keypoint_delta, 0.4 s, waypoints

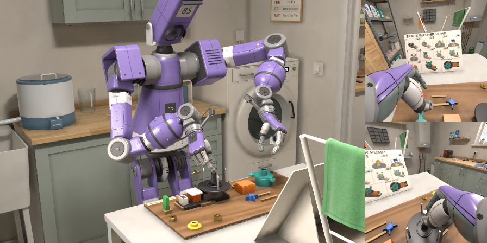R 90 536 1484, 50 85 -17, -31 -1 -95, 0, tips 15 36 124, 16 57 125, 6 44 63, -10 43 56. L 290 498 1548, -33 88 -33, -71 0 70, 19, tips 15 -23 124, 15 -70 125, 6 -44 74, -10 -40 66. Base. Camera 665, -1 24 97, 100 3 0

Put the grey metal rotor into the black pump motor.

R503505500500500505497500497t502512496i502488495m500500501r500499500 L500500500503500497497500503t500500501i500500500m500500500r500500500
